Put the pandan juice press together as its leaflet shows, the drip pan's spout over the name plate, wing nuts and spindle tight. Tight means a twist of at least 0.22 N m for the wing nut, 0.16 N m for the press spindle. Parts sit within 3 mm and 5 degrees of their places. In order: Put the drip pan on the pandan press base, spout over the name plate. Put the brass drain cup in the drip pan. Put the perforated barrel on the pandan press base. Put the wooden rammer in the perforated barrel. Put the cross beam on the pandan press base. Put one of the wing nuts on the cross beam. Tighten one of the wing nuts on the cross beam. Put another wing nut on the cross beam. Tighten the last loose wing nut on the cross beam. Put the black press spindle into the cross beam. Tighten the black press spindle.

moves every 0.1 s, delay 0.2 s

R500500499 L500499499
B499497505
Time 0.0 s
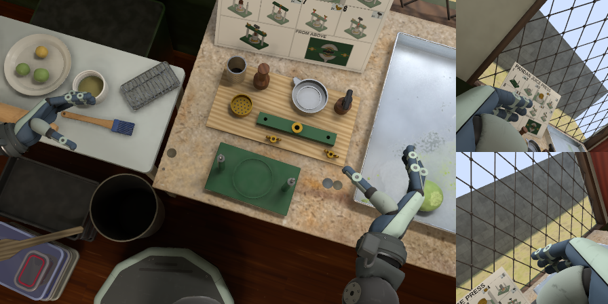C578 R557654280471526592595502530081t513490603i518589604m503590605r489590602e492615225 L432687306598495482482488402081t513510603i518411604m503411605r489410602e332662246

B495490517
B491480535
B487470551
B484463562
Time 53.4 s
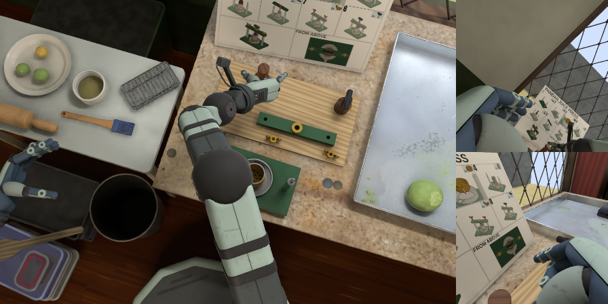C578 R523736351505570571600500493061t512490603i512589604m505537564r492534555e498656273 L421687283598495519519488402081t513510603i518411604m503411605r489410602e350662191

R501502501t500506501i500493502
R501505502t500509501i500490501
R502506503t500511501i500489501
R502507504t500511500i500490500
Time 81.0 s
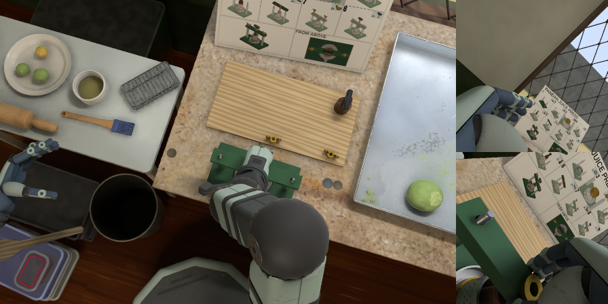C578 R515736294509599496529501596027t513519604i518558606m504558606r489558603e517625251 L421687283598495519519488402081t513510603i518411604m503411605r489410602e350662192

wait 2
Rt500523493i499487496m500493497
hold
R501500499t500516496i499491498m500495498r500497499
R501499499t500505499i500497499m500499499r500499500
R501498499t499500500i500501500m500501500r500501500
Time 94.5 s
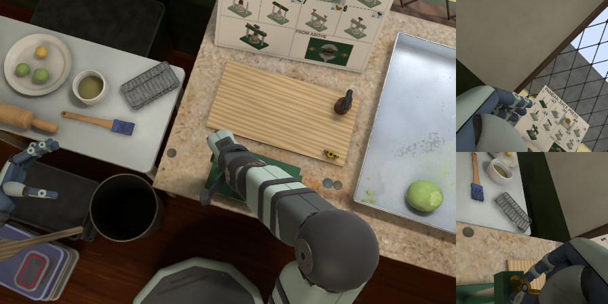C578 R496730300503600497456504590006t513527604i513552605m505538553r492536547e531624248 L421687283598495519519488402081t513510603i518411604m503411605r489410602e350662192

hold
hold
hold
hold
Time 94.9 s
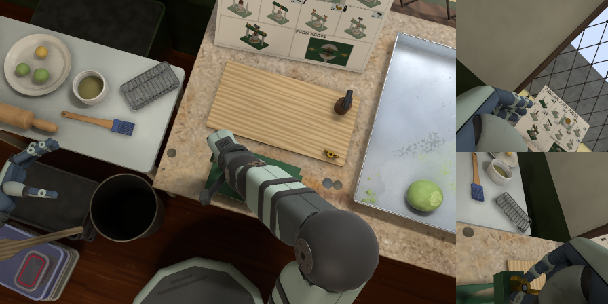C578 R496730300503600497456504590006t513527604i513552605m505538553r492536547e531624248 L421687283598495519519488402081t513510603i518411604m503411605r489410602e350662192

R500500499t500511497i502490497
Rt500504499i501497499
Rt500499500i500501500
hold
Rt500499500
Rt500499500i500501500
Rt500497500i500503500
Rt500492500i500508500m500499502r500499502
R501499499t500490500i500509500m500500505r500499504
Rm500500505r500498505
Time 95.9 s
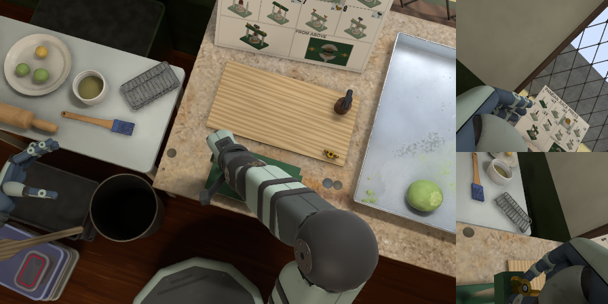C578 R495730300503600497456504590013t513522604i513557605m505538553r492536547e531624248 L421687283598495519519488402081t513510603i518411604m503411605r489410602e350662192

Rt500496500m500500505r500499505
Rm500500505r500499504
Rm500499504r500500503
R500497498
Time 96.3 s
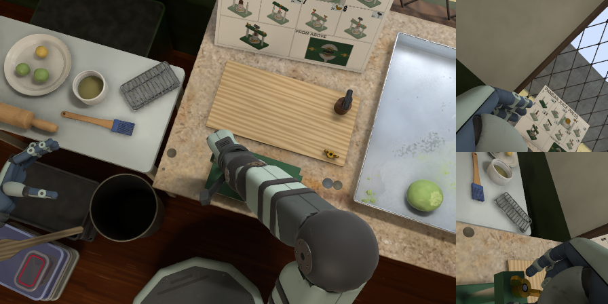C578 R496730300503600497456504590024t513515605i513564605m505537559r492534553e531624248 L421687283598495519519488402081t513510603i518411604m503411605r489410602e350662192

R500495496499500500500
R501494495
R503495497
R508497499
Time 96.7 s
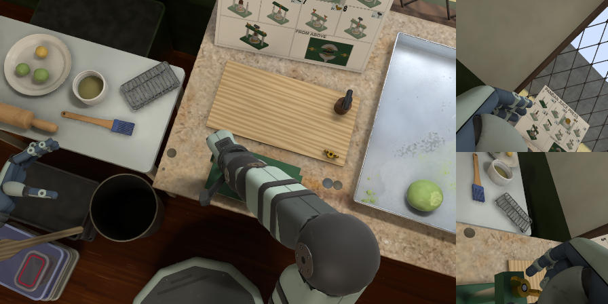C578 R495728299503600496456505590023t513514605i513564605m505536562r492534555e531623246 L421687283598495519519488402081t513510603i518411604m503411605r489410602e350662192

R513498501
R516499498
R516499493
R512499488
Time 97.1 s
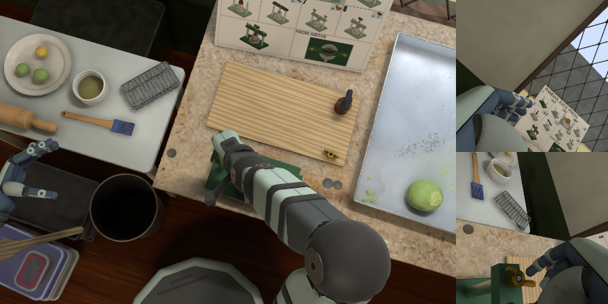C578 R499728300503600496456505590023t513514605i513564605m505536562r492534555e533622245 L421687283598495519519488402081t513510603i518411604m503411605r489410602e350662192

R508500484
R502500483
R497500483499500500500i500495500
R491500486i500494500
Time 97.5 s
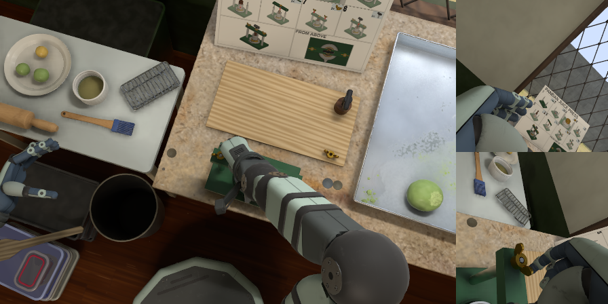C578 R503728295503600496456505590025t513514605i513568605m505536562r492534555e538622242 L421687283598495519519488402081t513510603i518411604m503411605r489410602e350662192

R486500490i501493500
R482500496i501493500
R482500501
R485500507i502496500
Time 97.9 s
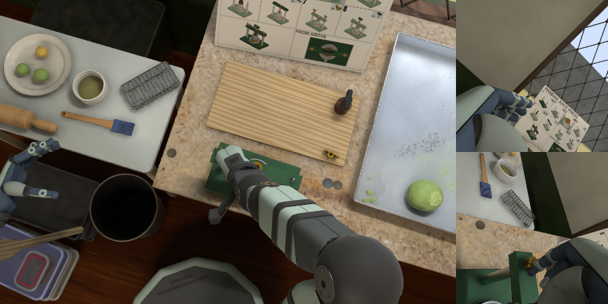C578 R499728291503600495456506590024t513514605i511565605m505536562r492534555e535620240 L422687283598495519519488402081t513510603i518411604m503411605r489410602e350662192

R489500512i501500500
R495501515i501503500
R501501516i500505500
R509500514i500507501
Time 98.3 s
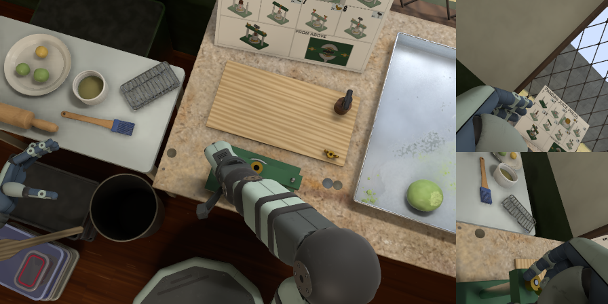C578 R494728295503600495456506590020t513514605i513557605m506536562r492534555e529621244 L421687283598495519519488402081t513510603i518411604m503411605r489410602e350662192

R514500510i499508501
R517499504i499508501
R518499499
R516500493i499504500
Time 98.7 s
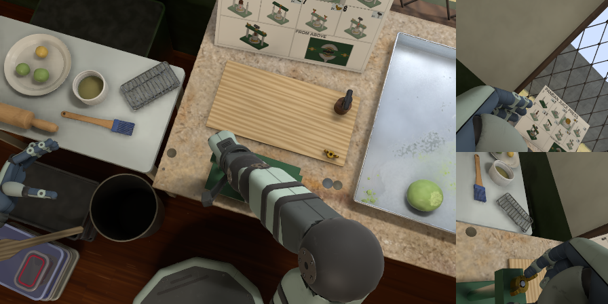C578 R498728299503600495456506589023t513515605i514564606m506536562r492534555e533622245 L421687283598495519519488402081t513510603i518411604m503411605r489410602e350662192

R513500488i499500499
R508500484
R502499482i499496499
R495499483i499493500
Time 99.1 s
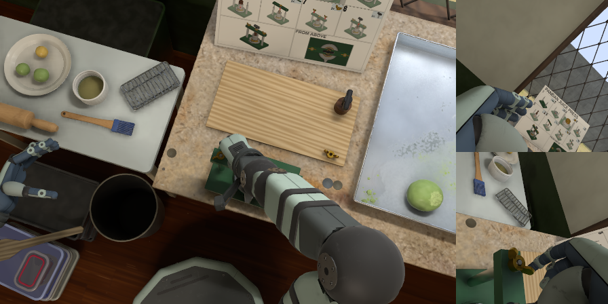C578 R503728296503600495456506589027t513514605i513571605m506536562r492534555e537622242 L421687283598495519519488402081t513510603i518411604m503411605r489410602e350662192

R489500486i500492500
R485500491i501491500
R483500496i502491500
R483500502i502492500
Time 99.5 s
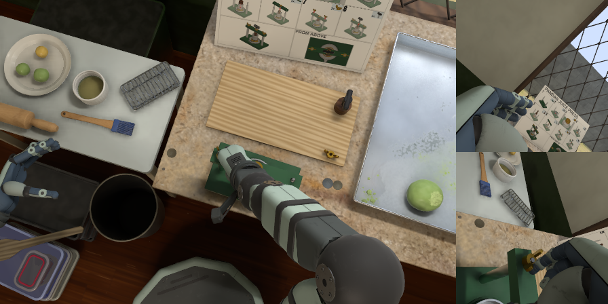C578 R501728291503600495456506590026t513514605i511568605m506536562r492534555e536620240 L421687283598495519519488402081t513510603i518411604m503411605r489410602e350662192

R483500506i502493500
R488500512
R495500516i501502500
R503500516i500505501
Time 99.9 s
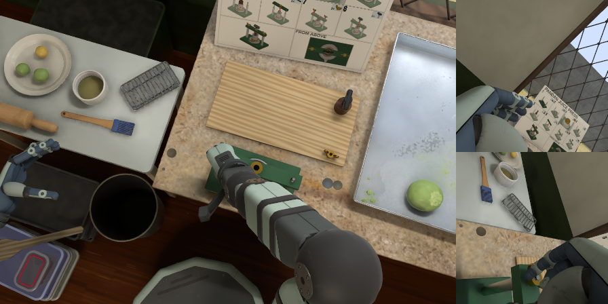C578 R495728293503600495456506590020t513514605i513557605m506536562r492534555e530620242 L421687283598495519519488402081t513510603i518411604m503411605r489410602e350662192

R509500514i500507501
R514500509i499508501
R516500505i499508500
R512499502
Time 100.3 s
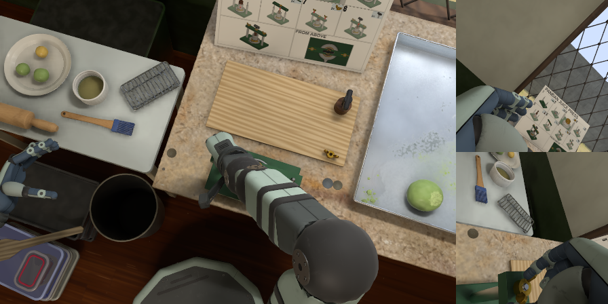C578 R496728299503600495456506589021t513515605i514559605m506536562r492534555e530622245 L421687283598495519519488402081t513510603i518411604m503411605r489410602e350662192

Ri499504500
Ri499501500
R502500499
Ri499499500
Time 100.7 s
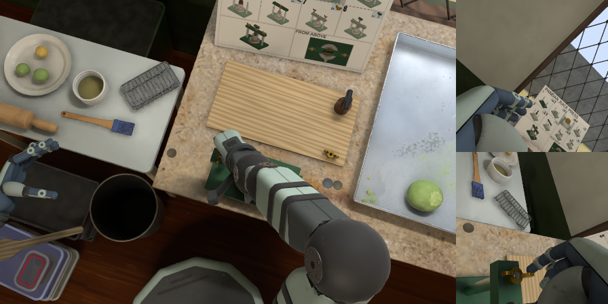C578 R499728300503600495456506589025t513515605i513567605m506536562r492534555e533622245 L421687283598495519519488402081t513510603i518411604m503411605r489410602e350662192

R507500496i499498500
R512499491
R512499486i499497500
R507499484i499495500
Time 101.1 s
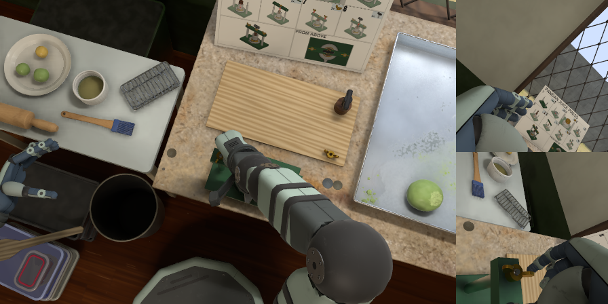C578 R501728298503600495456506589025t513514605i513568605m506536562r492534555e535622244 L421687283598495519519488402081t513510603i518411604m503411605r489410602e350662192

R501500483
R495500484i500493500
R489500487i501493500
R485500491i501493500
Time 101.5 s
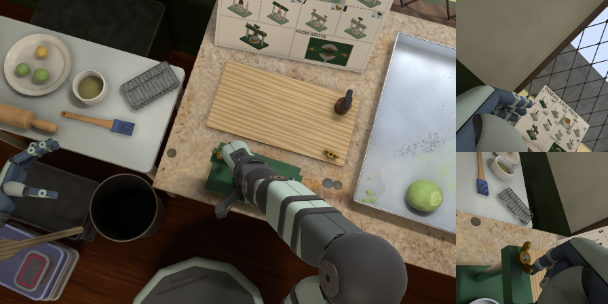C578 R502728292503600495456506590025t513514605i511567606m506536562r492534555e536621241 L421687283598495519519488402081t513510603i518411604m503411605r489410602e350662192

R483500497i502494499
R483500503
R486500510
R490500514
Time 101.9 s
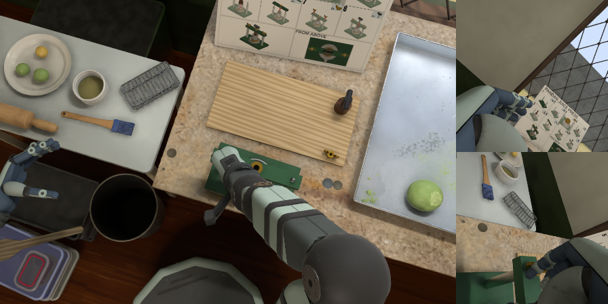C578 R496728291503600495456506590021t513514605i512559605m506536562r492534555e530620242 L421687283598495519519488402081t513510603i518411604m503411605r489410602e350662192

R498500516i500504501
R504500516i500506501
R510500513i500507501
R514500509i499508501
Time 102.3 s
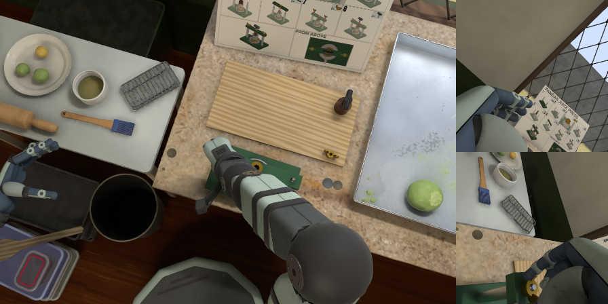C578 R494728296503600495456506590020t513514605i513558604m506536562r492534555e528621244 L421687283598495519519488402081t513510603i518411604m503411605r489410602e350662192

R517500503i499507501
R518499497
R516499491i499503500
R513500486
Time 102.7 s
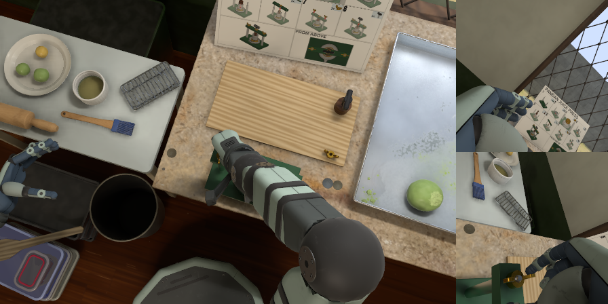C578 R500728299503600495456506589025t513515605i513567606m506536562r492534555e533622245 L421687283598495519519488402081t513510603i518411604m503411605r489410602e350662192

R507500483i499498499
R501500483i499495500
R494500484i499493500
R488500487i500491500
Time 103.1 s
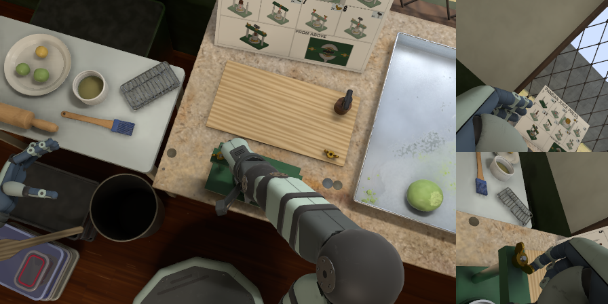C578 R503728294503600495456505590027t513514605i512571605m506536562r492534555e536621241 L421687283598495519519488402081t513510603i518411604m503411605r489410602e350662192

R484500492i501490499
R482500497i502491499
R483500503i502492499
R484500507i502493500
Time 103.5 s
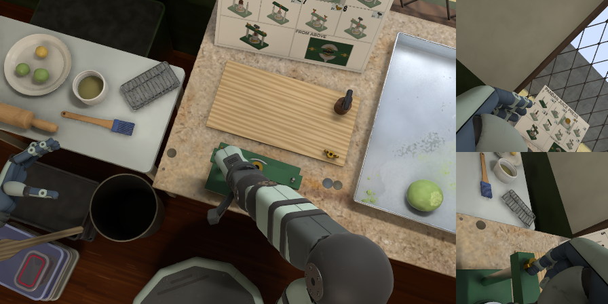C578 R499729291503600495457506590025t513514605i511567605m506536562r492534555e532620241 L422687283598495519519488402081t513510603i518411604m503411605r489410602e350662192

R489500513
R496500516i501502501
R504500516i500505501
R510500513i500508501
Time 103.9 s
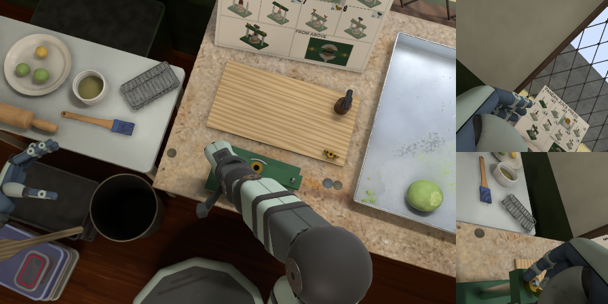C578 R494728296503600495456506590019t513514605i513555604m506536562r492534555e527621244 L421687283598495519519488402081t513510603i518411604m503411605r489410602e350662192

R514500508i499509501
R516500504i499510501
R514500502501504500500i498510501e508502500
R508501500500509500500e498500500
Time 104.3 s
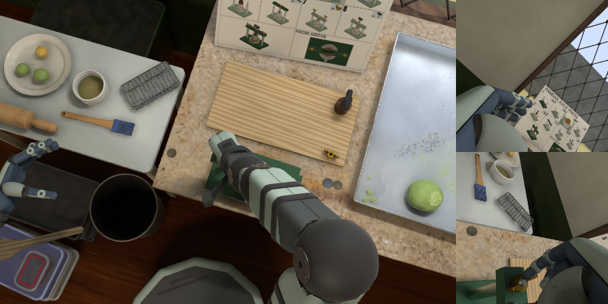C578 R497729299503600495455506589021t513515605i514560605m506536562r492534555e530622246 L421687283598495519519488402081t513510603i518411604m503411605r489410602e350662192

R499501500500515500500i498502500e481498502
R491501501500518499500i499499500
R488501502501518499500i499497500
R489502502501516500500i501496500
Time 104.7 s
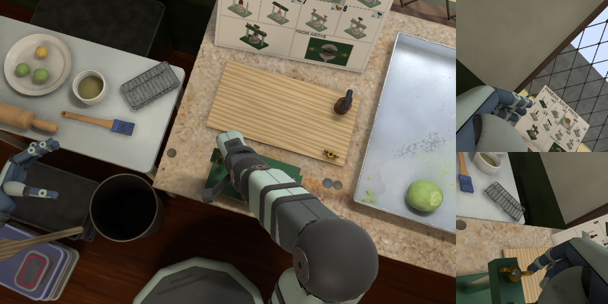C578 R499729300502600494470506595026t513515605i512569606m506536562r492534555e529622245 L422687283598496519519488402081t513510603i518411604m503411605r489410602e350662192

R495501501501510500500
R499500500
Ri500499500
hold
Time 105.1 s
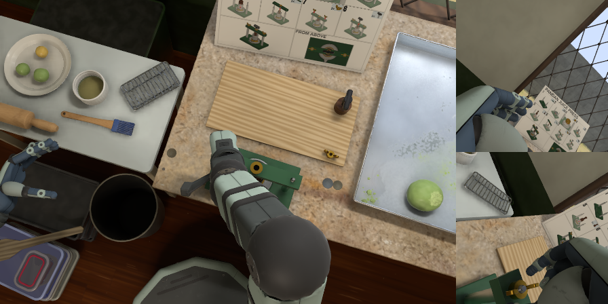C578 R495730301501600495488505599024t513514605i513565606m506536562r492534555e517621246 L421687283598495519519488402081t513510603i518411604m503411605r489410602e350662192

R501499500500501500500t500501500i500498500
R501500500500504500500t500505500i500494500
R501500499500507500500i500494500
R502500499500509500500t500505500i500494500
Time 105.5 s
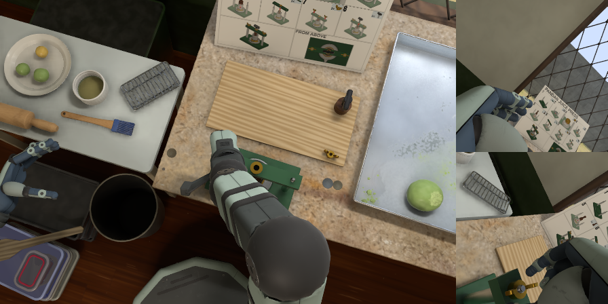C578 R496730301501600495490505599022t513515605i513563606m506536562r492534555e516621246 L421687283598495519519488402081t513510603i518411604m503411605r489410602e350662192

R502500499500512500500t500501500i500498500
R502500499500521500500t500509498i501489497
R501499499501531500500t500501500i500499500
R500499499501537500500t500502499i500497499
